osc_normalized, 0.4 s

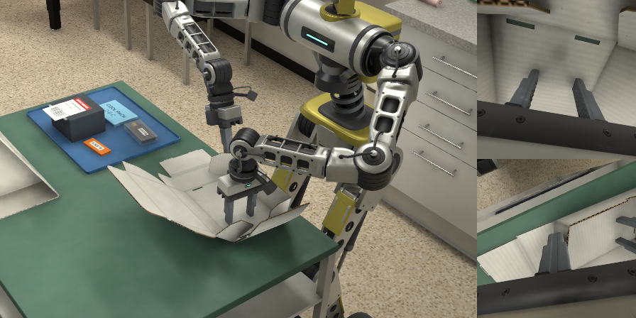R 339 -59 71, 7 36 -93, 12 92 36, 0. L 442 117 15, 0 -3 -100, 99 -10 0, 52. Base. Camera 1344 1138 1093, -55 -63 -56, -77 63 4

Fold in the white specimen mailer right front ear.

[0.059, 0.239, -0.014, -0.034, -0.009, 0.007, 1.00, 0.000, 0.000, 0.000, 0.000, 0.000, 0.000, 0.05, 0.000, 0.000, 0.000]
